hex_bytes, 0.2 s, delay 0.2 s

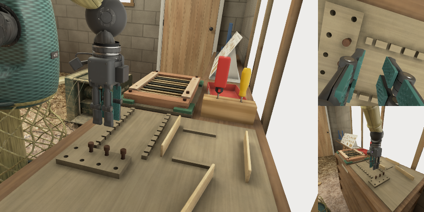R -113 241 529, 0 100 0, 27 0 96, 30. Base. Camera 344, 3 36 93, 100 -7 0

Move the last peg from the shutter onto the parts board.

71AA977C5800800800BC1800800800
